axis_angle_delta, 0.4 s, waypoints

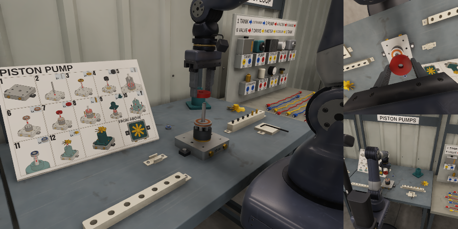R 407 24 192, 0 1 -100, 0 100 1, 56. Base. Camera -19 519 352, 70 -62 -34, -66 -75 1

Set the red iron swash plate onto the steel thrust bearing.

position: -0.2 -1.8 -1.2; rotation: -0.93 0.35 0.10 0.4; gripper: 4.8
base: 0.0 0.0 0.0
